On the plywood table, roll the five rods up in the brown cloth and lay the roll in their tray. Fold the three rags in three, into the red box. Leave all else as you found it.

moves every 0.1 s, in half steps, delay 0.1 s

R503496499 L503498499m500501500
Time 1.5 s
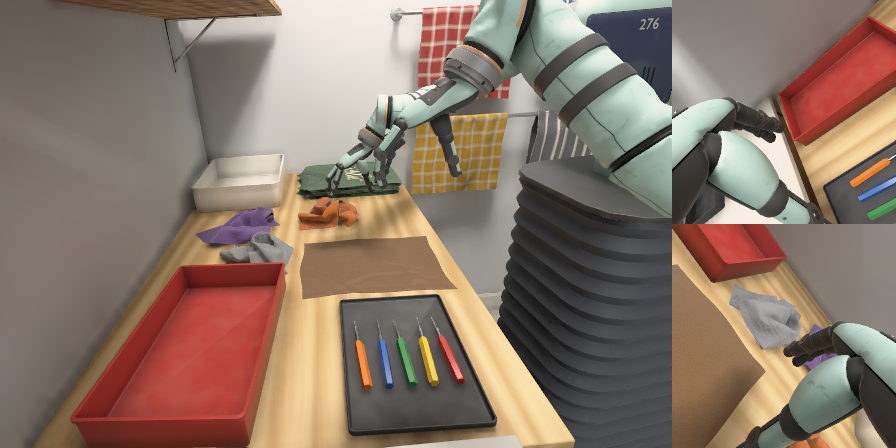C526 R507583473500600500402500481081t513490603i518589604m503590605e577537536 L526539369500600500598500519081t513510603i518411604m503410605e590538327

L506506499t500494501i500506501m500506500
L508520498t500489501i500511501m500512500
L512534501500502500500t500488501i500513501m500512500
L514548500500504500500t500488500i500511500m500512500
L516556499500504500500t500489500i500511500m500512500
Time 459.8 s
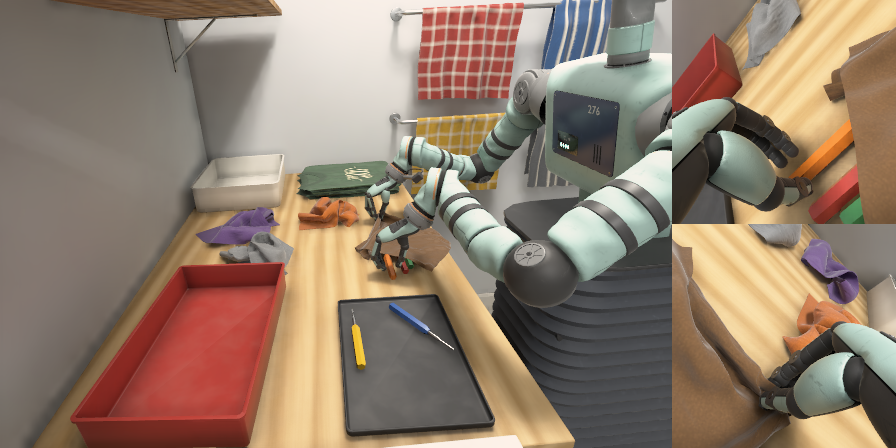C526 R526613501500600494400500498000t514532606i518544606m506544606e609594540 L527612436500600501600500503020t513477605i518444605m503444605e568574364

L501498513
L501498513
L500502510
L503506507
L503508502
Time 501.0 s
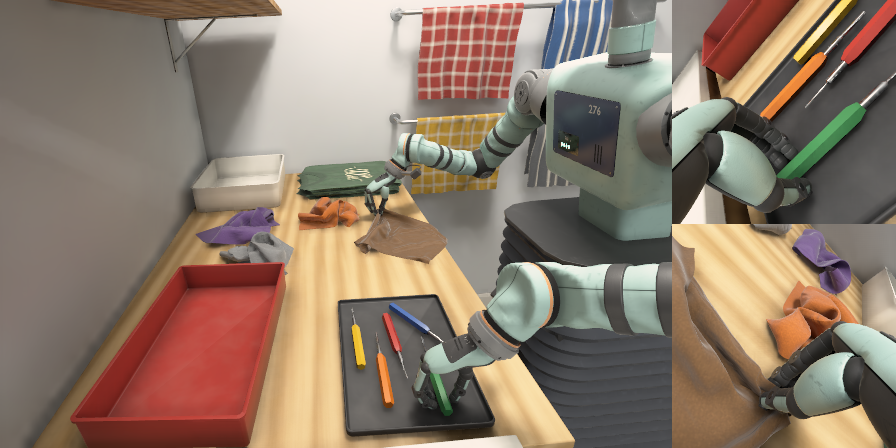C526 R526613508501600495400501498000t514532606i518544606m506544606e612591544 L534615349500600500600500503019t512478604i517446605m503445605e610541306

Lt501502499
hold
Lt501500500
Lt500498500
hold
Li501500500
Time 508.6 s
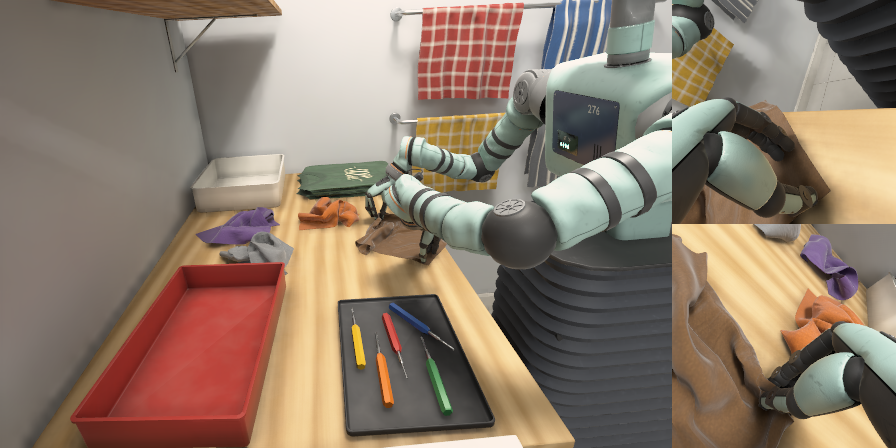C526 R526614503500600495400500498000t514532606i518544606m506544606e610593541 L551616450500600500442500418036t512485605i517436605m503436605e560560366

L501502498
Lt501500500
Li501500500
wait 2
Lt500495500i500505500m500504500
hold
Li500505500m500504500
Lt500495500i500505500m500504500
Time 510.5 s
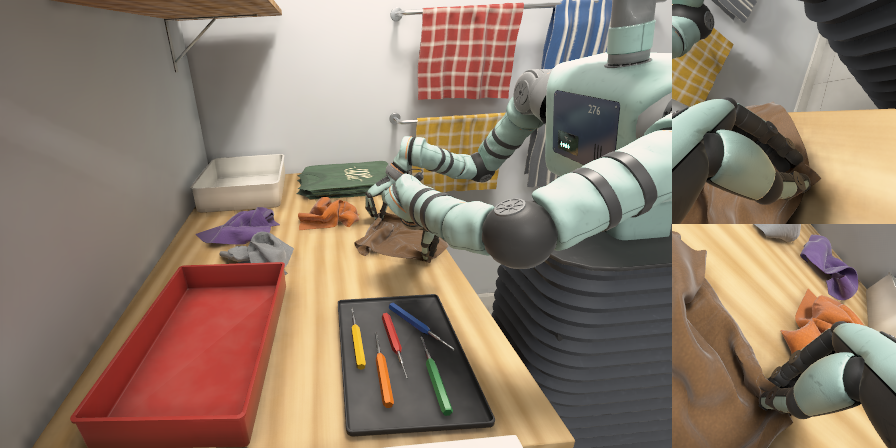C526 R527613503500600495400500498000t514532606i518544606m506544606e610593541 L551616450500600500442500418008t512472605i518454606m503451606e560560366

Lt500492499i500507498m500506499
Lt500491499m500506500
Lt501497499m500505500
L501502498i499501500m500506500
Lt502484495i498508497m501504497
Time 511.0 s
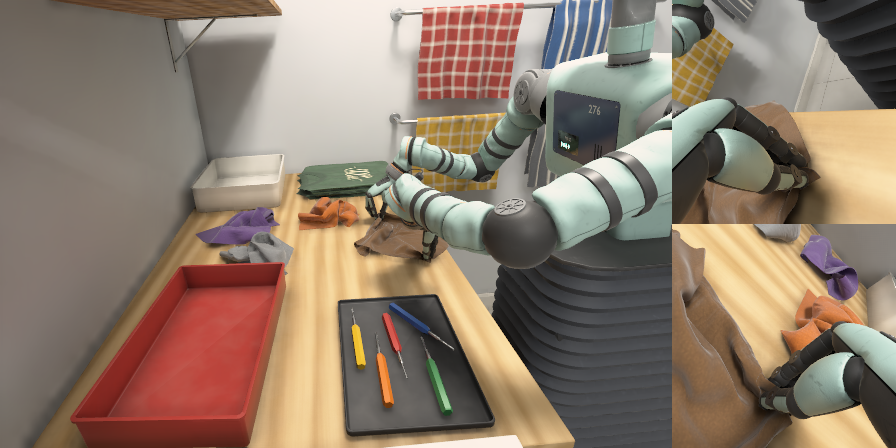C526 R527613503500600495400500498000t514532606i518544606m506544606e610593541 L551616450500600500442500418000t512469606i519458606m503457606e560560366

Lt503474490i497514494m501506496
L502502497t504466484i497519490m501508494
hold
hold
Lt504468485
hold
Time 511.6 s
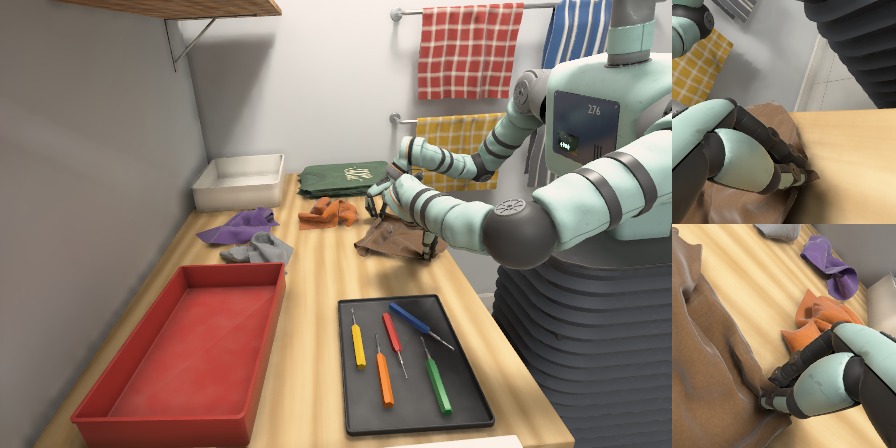C526 R526613503500600495400500498000t514532606i518544606m506544606e610593541 L551616450500600500442500418000t512468605i518458605m502459605e560560366

hold
hold
hold
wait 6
L501494498
L503490499
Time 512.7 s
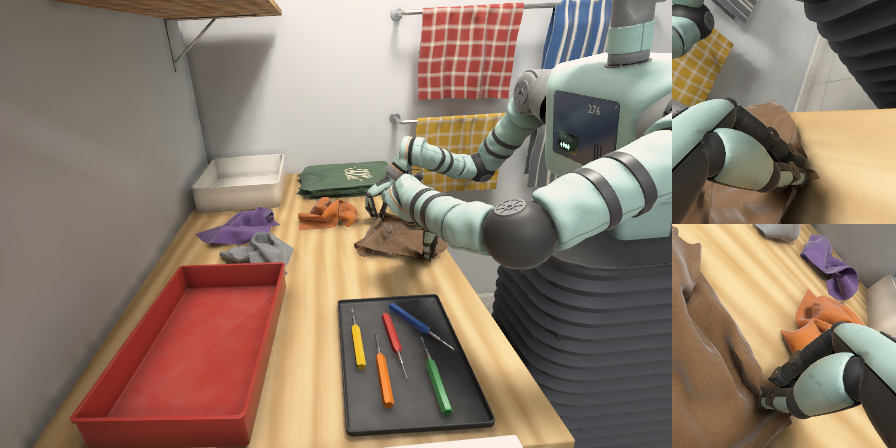C526 R526614503500600495400500498000t514532606i518544606m506544606e610593541 L551616450500600500442500418000t512467605i519458606m502460605e560560366

L503488499
L503486499
hold
L502494497
Lm501505497
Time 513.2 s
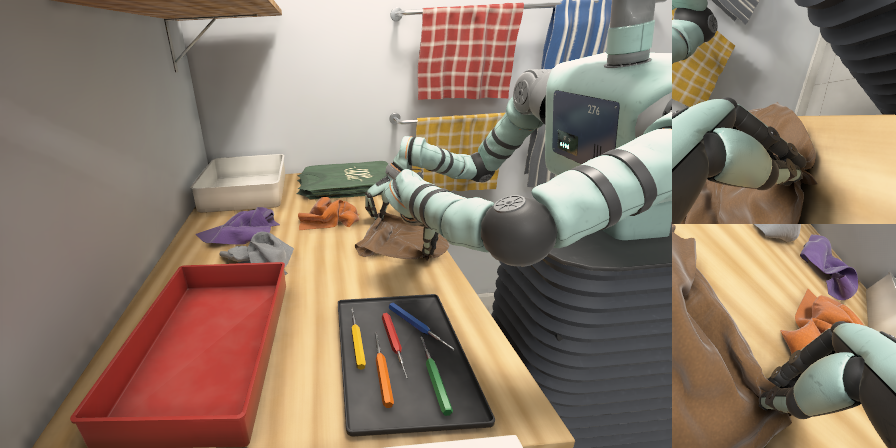C526 R526613503500600495400500498000t514532606i518544606m506544606e610593541 L551613450500600500442500418000t511462604i519458606m503462603e560559365

hold
hold
hold
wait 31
R495496489499498502500 L500498493500496500500
R486496478499494502500 L499498487500492500500
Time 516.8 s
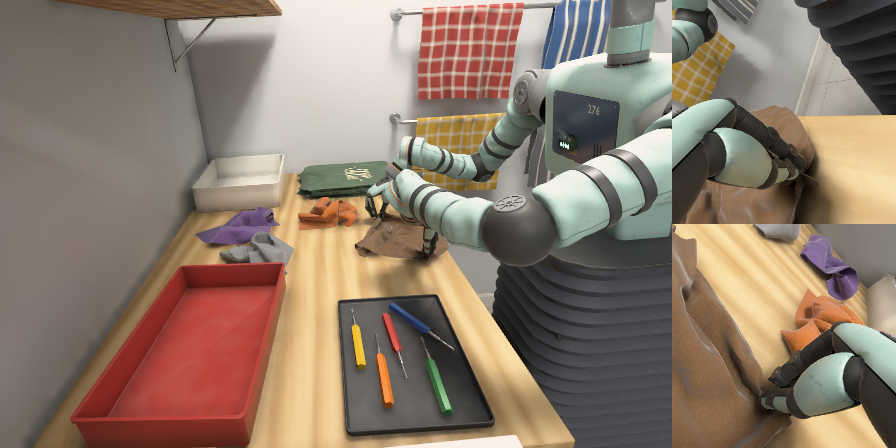C526 R526614502500600495400500498000t514532606i518544606m506544606e610593541 L551613450500600500443500418000t510460604i519459605m502461603e560559365

R478496468500488500500 L496498481500488500500
R473496462500484500500 L497498476500486500500t506478488
R471496458500484500500 L497496476500486500500
R471496458500484500500 L495496475500484500500m502508496
R470496460499484502500 L495498475500484500500
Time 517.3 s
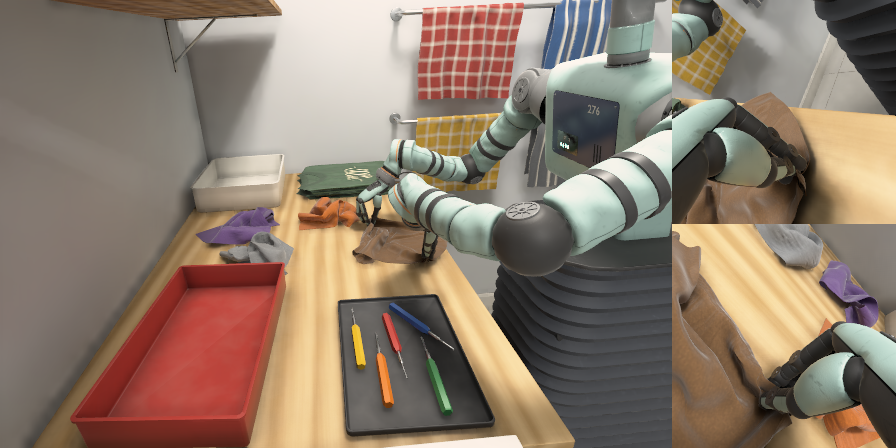C526 R519614493501600495401500486000t514532606i518544606m506544606e602593538 L549613444500600500453500412000t510457603i519460605m502460604e561559359

R471496458499486502500 L495498475499484502500
R472496459500486500500 L495498475500484500500
R472496459500484500500 L495498475500486500500
R472496459499484502500 L494498477500486500500
R472494459499484502500 L493498478500484500500
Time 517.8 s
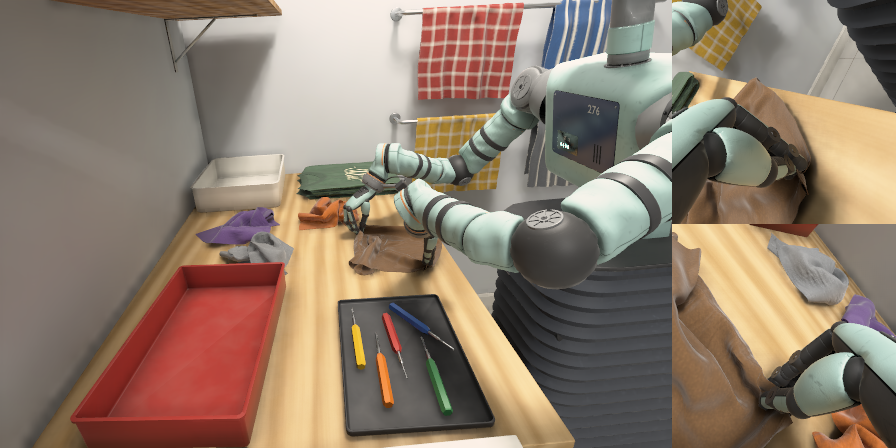C526 R510614481502600495404500471000t514532606i518544606m506544606e591592532 L547614438500600500467500405000t511457603i519460605m506458605e564558351

R474496457502484501500 L493498478500482500500
R474496457501486503500 L495498479500484500500
R472496459499486502500 L495498479500484500500
R472496459500486500500 L493498478500484500500
R475496459500486500500 L493498478500484500500
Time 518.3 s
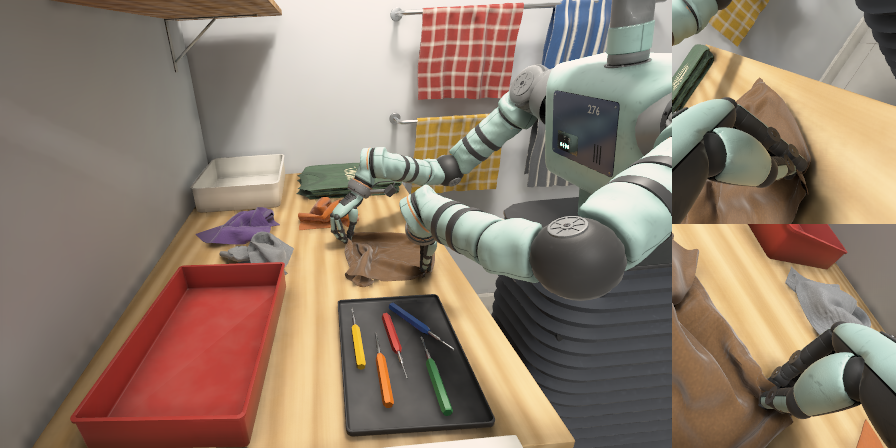C526 R502614470502600495409500458000t514532606i518544606m506544606e581589525 L545614432500600500483500401000t511457603i519461605m506458605e567557344

R475496459499484502500 L493498478500484500500
R474496457499484502500 L492498480500484500500
R474496460500486500500 L492498480500484500500
R480494469500490500500 L494498484500486500500
R488494479499494502500 L498498489499490502500
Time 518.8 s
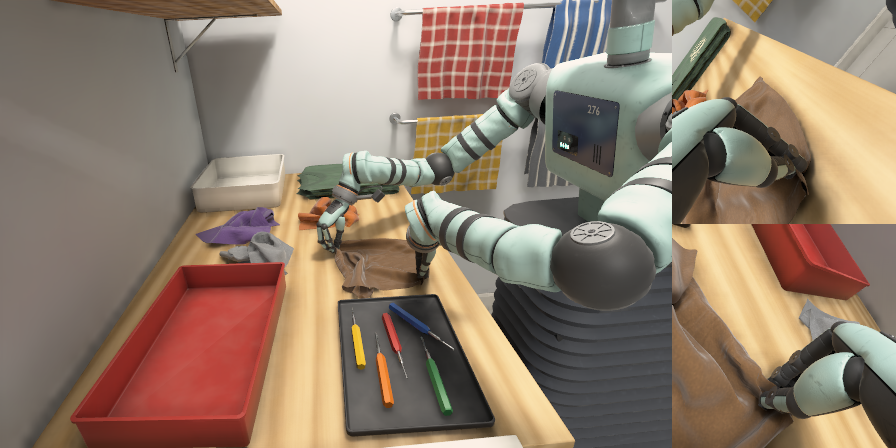C526 R494613458503600496416500445000t514532606i518544606m506544606e571585516 L543614426500600500498500400000t511457603i519461605m506458605e570556339

R495496489499496502500
L503496499500500500500
L502496501
hold
hold
hold
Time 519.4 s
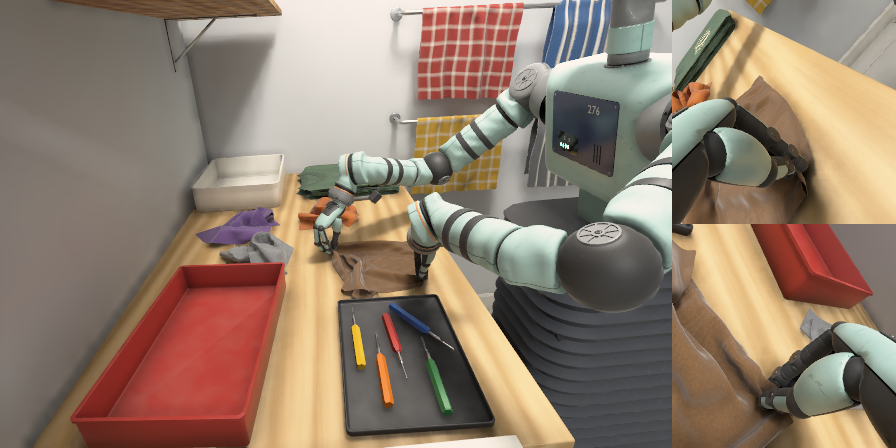C526 R493613456503600495418500443000t514532606i518544606m506544606e569584513 L542614425500600500501500400000t511457603i519461605m506457605e570556337

R503496502
L503498502
hold
hold
hold
hold
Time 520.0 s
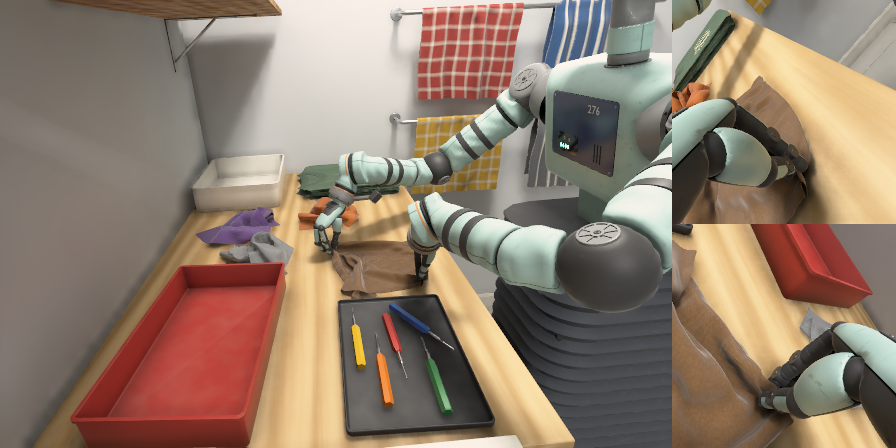C526 R493613457503600495418500443000t514532606i518544606m506544606e570584514 L542614425500600500501500400000t511457603i519461605m506457605e570556337

Rt503535481
Rt502529485i498482491m498491495
Rt500509495i499499498m498503498
Rt499489499i500515500m498514500
Rt499483499i500517500m499518500
Rt499481500i500518499m499516500
Rt500490500i500509499m499508500
Rt500497500i500503500
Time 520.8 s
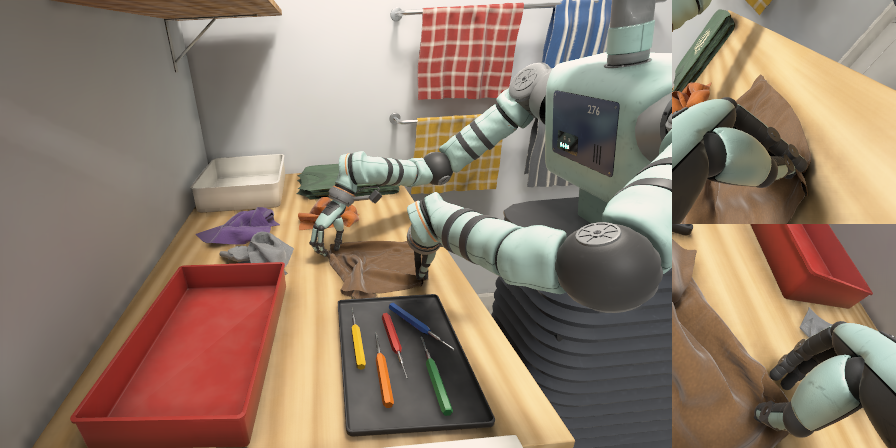C526 R493613457503600495418500443029t513519604i518560606m504560605e570584514 L542614425500600500501500400000t511457603i519461605m506457605e570556337

hold
hold
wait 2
R503482502t500502500i500499500 L502496501502498501500
R504466505500498500500m500498500 L503496502504498501500
R514458507502494501500t500501500 L505498503507498500500
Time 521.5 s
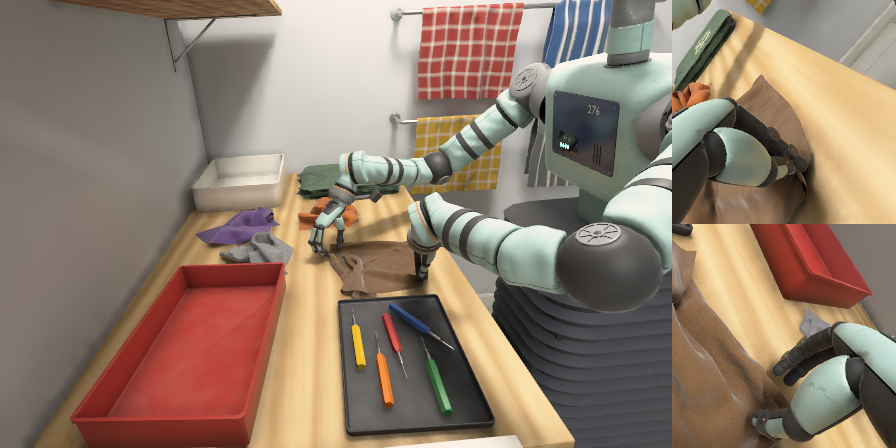C526 R493612457503600495418500443034t513516604i518563606m503563605e569583514 L542614425500600500502500400000t511457603i519461605m506457605e571556337

R526458511502488501500 L503498502507496500500
R539470515500476500500 L503496502504496501500
R546484515502466501500
R553492515502462501500 L502498501502500501500
R557496515500462500500e521506529 L502498501503500499500
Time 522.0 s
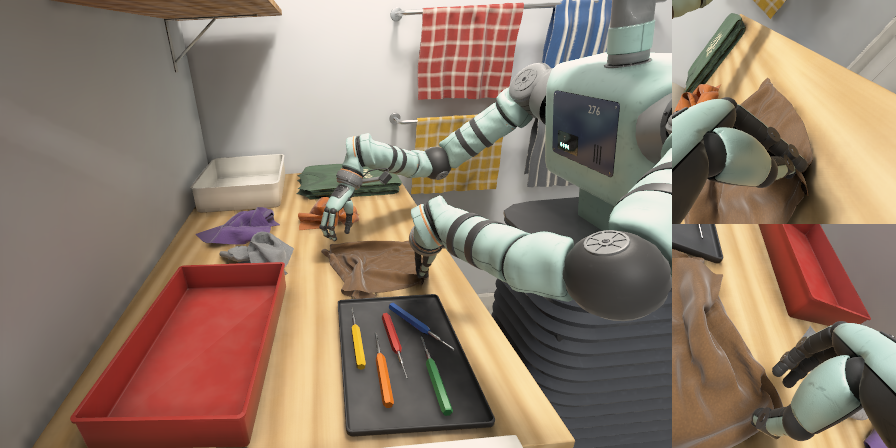C526 R501604460502600497429499430032t513517604i518562606m503561605e571582521 L543614426500600505504505400000t511457603i519461605m506457605e572557336

R557496515500462500500e522506528 L502498501503498499500
R557496515502462501500e519502528
R559496517502462501500e518500527 L503496499502498501500
R559496517501460498500 L503496502
R557496515500460500500 L503498502502500501500
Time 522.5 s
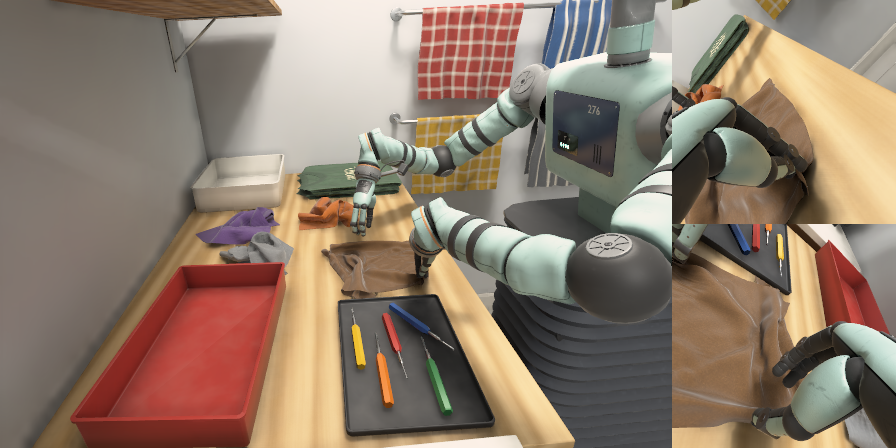C526 R516603464500600499458499409032t513517604i518562606m503561605e577583530 L543614426499600507505507400000t511457602i519461605m506457605e573558336

R559498514502462501500 L502498501503500499500
R558502511502464501500 L502496501504498501500
R557508505501464498500
R557516498501466498500e517510504 L504498501504498501500
R556522493501470498500 L503498502507496500500
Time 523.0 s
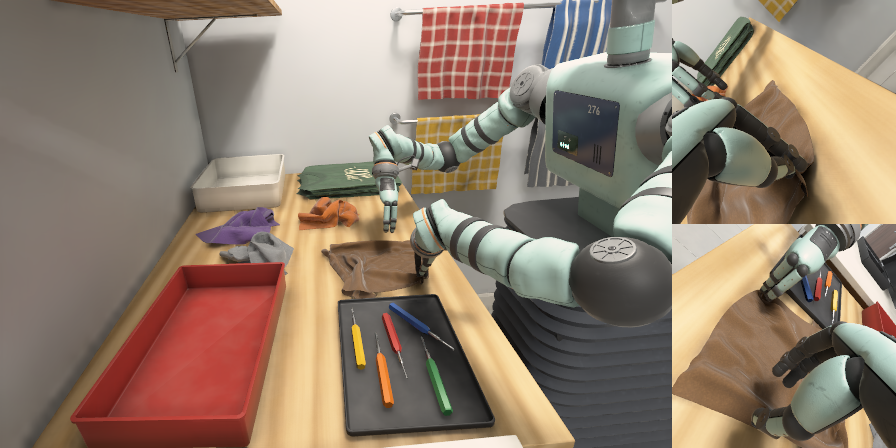C526 R532604468499600500493500400032t513517604i518562606m503561605e582582537 L543614427499600510506510401000t511457603i519461604m506457605e573559335

R546520490501478498500 L503498502
R532514493498484499500 L503498502504498501500
R517508497
L503496499
hold
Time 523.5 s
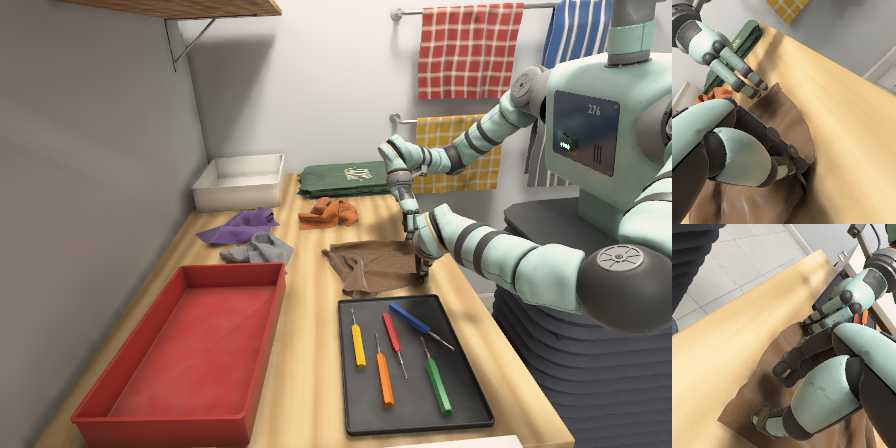C526 R542609466499600500512500401032t513517604i518562606m503561605e587585537 L543614428499599514509514401000t511457603i519461604m506457605e575561334

hold
R501500498
R503506499
R503512499
R501514498
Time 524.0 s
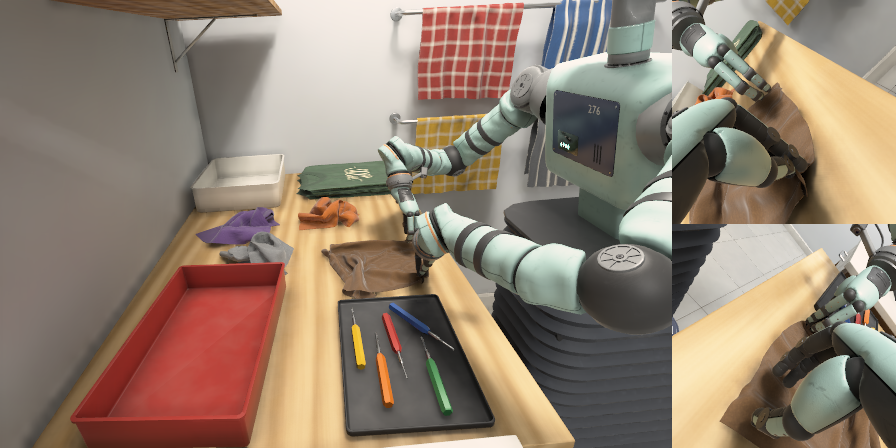C526 R542611466500600500512500401032t513517604i518562606m503561605e587586537 L543614428499599514509514401000t511457603i519461604m506457605e575561334

R503516499
R503516499
R502512501
R502506501503500499500
hold
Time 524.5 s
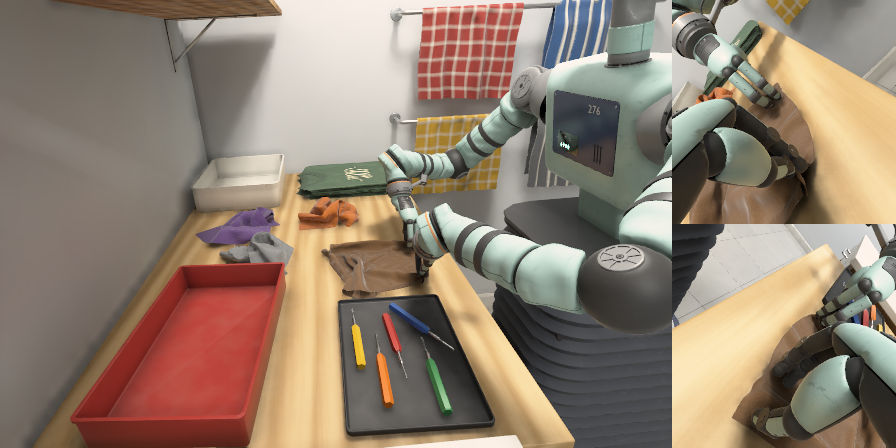C526 R542615466500600500512500401032t513517604i518562606m503561605e589588536 L543614428499599514509514401000t511457603i519461604m506457605e575561334

R501498498500500500500
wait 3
R502498501
R502500501
R503502499
R503502499
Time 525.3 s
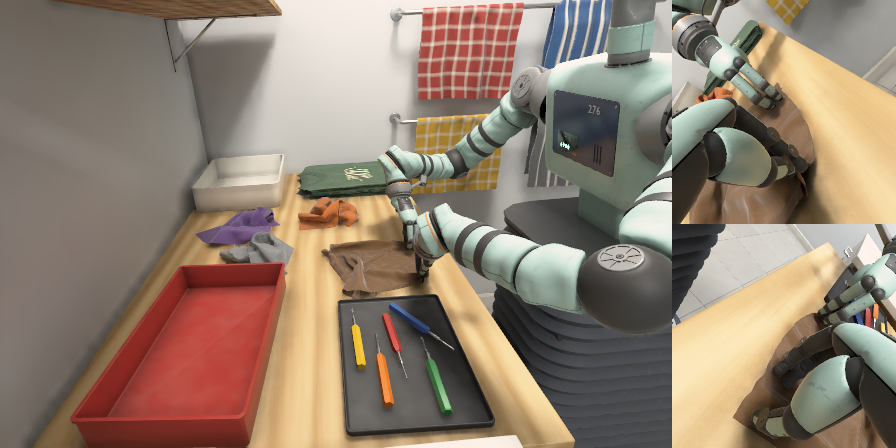C526 R542616466500600500512500401032t513517604i518562605m503561605e589588536 L543614428499599514509514401000t511457603i519461604m506457605e575561334

hold
Rm501501500
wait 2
Rt500505500i500495500m500495500
hold
Ri500495500
Rt500504500i500495500m500495500
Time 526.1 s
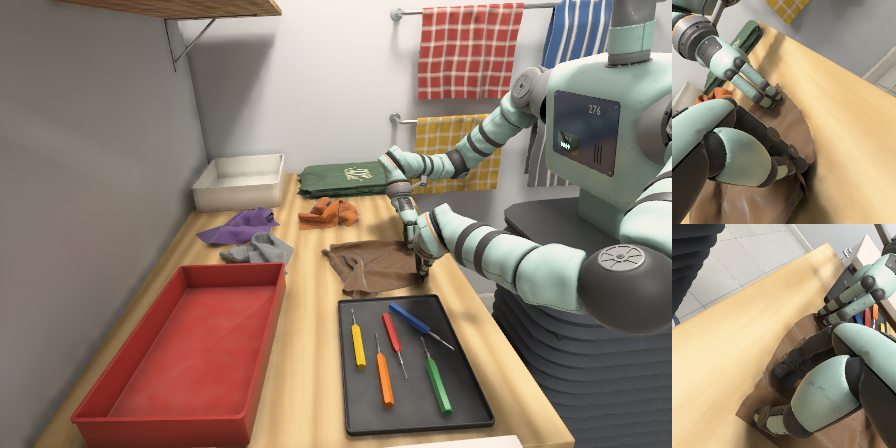C526 R542616466500600500512500401026t513520604i517559605m504558605e589588536 L543614428499599514509514401000t511457603i519461604m506457605e575561334

Rt500504500i500495500m500495500
Rt500504500i500494500m500495500
Rt500504500i500494500m500495500
Rt500504500i500494500m500495500
Rt500504500i500494500m500495500
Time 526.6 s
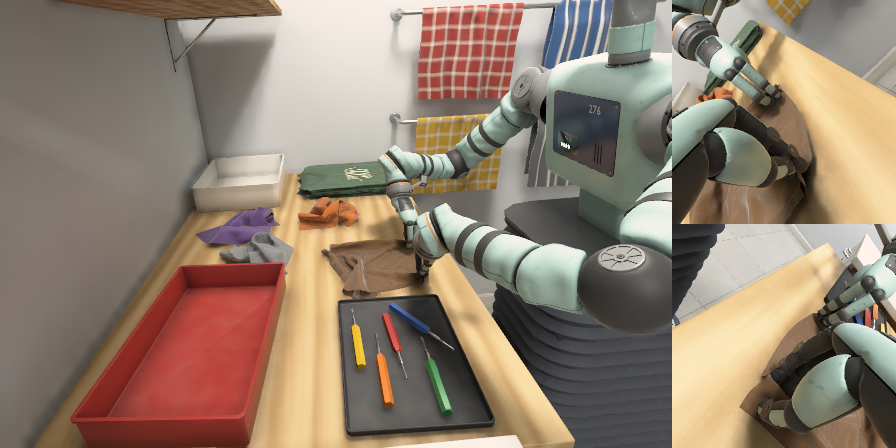C526 R542616465500600500512500401014t513525604i517552606m504551605e589588536 L543614428498599514509514401000t511457603i519461604m506457605e575561334

Rt500504500i500494500m500495500
Rt500504500i500493500m500495500
Rt500505500i500493499m500495500
Rt500505500i500493498m500495500
R502500501t500505500i500494498m500495500
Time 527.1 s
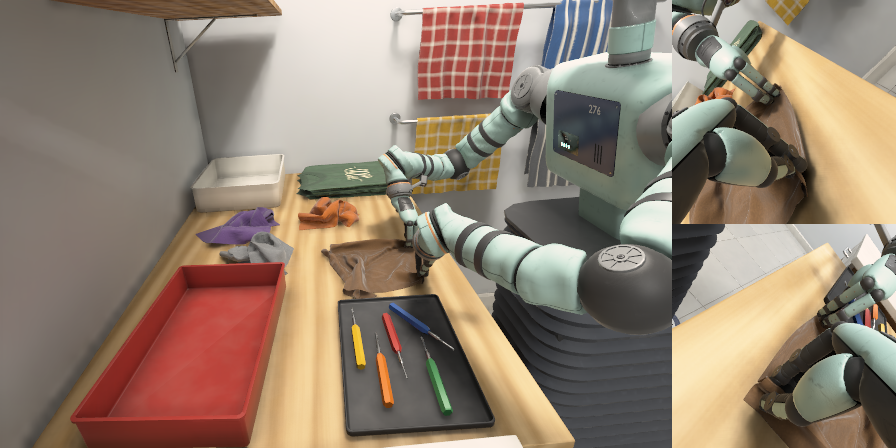C526 R542616465500600500512500401000t513531605i518544606m504544606e589588536 L543614428498599514509514401000t511457603i519461604m506457605e575561334

Rm500495500
R502502501t501512496i499492497m500496498
Rt502522490i498485493m500493495
Rt503530485i497480490m501490494
hold
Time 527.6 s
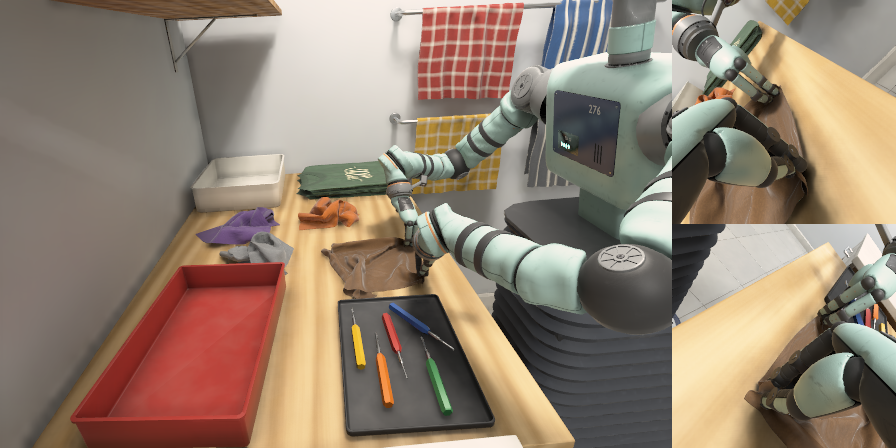C526 R542616466500600500512500401000t513533605i518542606m502539605e589588536 L543614428498599514509514401000t511457603i519461604m506457605e575561334

Rt503528486m502492495
hold
Ri497480490
hold
hold
R500502500
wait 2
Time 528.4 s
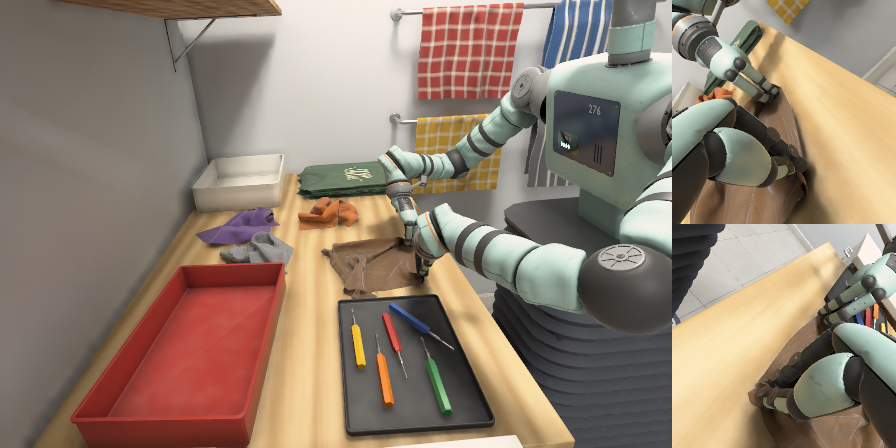C526 R542616466500600501512501401000t513533605i518541605m504539605e589588536 L543614428498599514509514401000t511457603i519461604m506457605e575561334

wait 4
R501488503493502500500 L502488501
R497472505486504500500 L499474502
R490452508480504501500 L493458503
R483436507480504501500 L487444505499500502500
R475432505487502505500 L479436502498502506500
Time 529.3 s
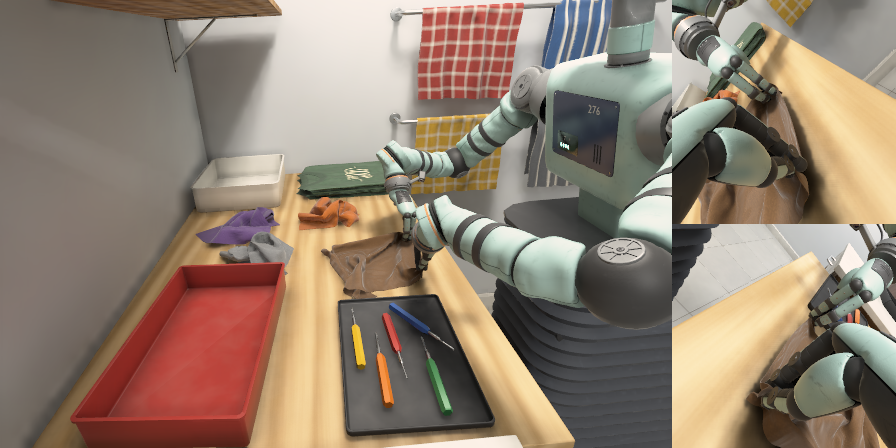C526 R541610466500600491510491401000t513533605i518541605m504539605e590587538 L542609428498599514509514401000t511457603i519461604m506457605e574558334

R468430500496500509500e466476501 L470432498499502509500
R468430497499500509500e459472496 L465432498499500509500
R466430496499500509500e459468496 L465432498499500509500
R465430498499500512500 L467430499499500512500
R467430499499500512500 L467428499499500512500
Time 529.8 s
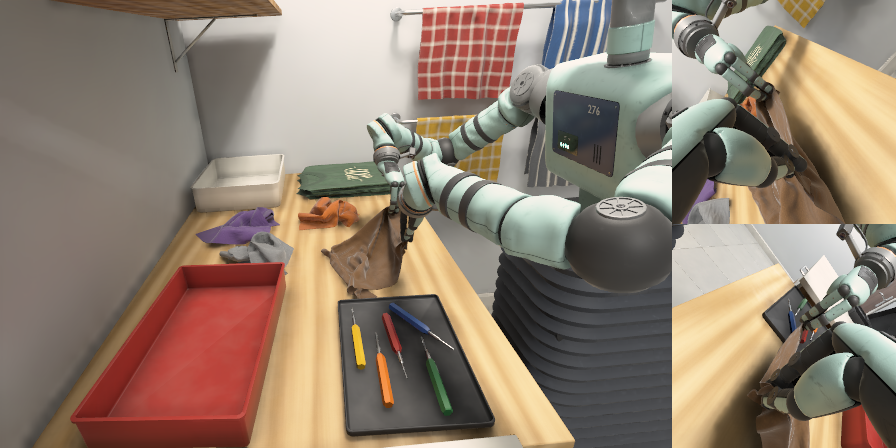C526 R532591466493599485510486402000t513533605i518541605m504539605e580579539 L533591428491599512507513401000t511457603i519461604m506457605e569547335

R467430499499500509500 L467430499499500509500
R464430499498500510500 L465430498500500510500
R465432498498500513500 L463432497498498513500
R465432498499500516500e467472484 L462434498499498516500
R462432498497502518500 L462434498497500518500
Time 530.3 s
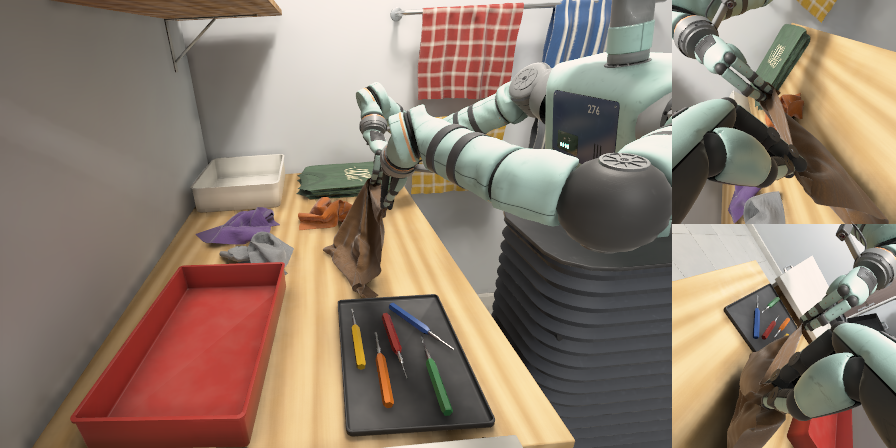C526 R521572466483597484512486402000t512533605i518541605m504540605e570568538 L522572428481597511506513401000t511457603i519461604m506457605e566536336

R461434497497502518500 L462434498497500518500
R462434498497500518500 L462434498499500519500
R462434498497500518500 L461434497499500519500
R461434497498500520500 L461434497497500518500
R461436497498500520500 L461436497496500519500e492468519
